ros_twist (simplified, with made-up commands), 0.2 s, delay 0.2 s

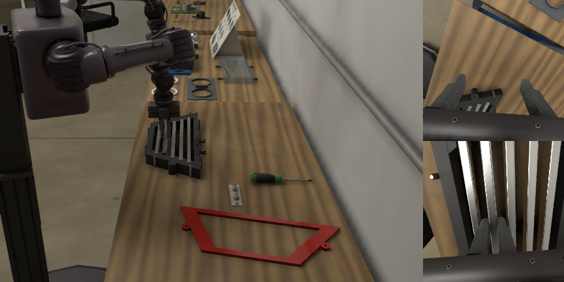R 414 66 55, 3 -1 -100, 94 -34 3, 11. L 523 396 220, 19 -4 -98, 98 0 19, 80. Base. Camera -65 -1492 845, 35 82 -45, 92 -38 2

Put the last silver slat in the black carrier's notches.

right_twist: {linear: {x: -0.001, y: 0.002, z: -0.022}, angular: {x: 0.00, y: 0.04, z: -0.04}}
right_gripper: {position: 0.000}
left_twist: {linear: {x: 0.000, y: 0.000, z: 0.000}, angular: {x: 0.00, y: 0.00, z: 0.00}}
left_gripper: {position: 0.080}
cmd_vel: {linear: {x: 0.000, y: 0.000}, angular: {z: 0.00}}
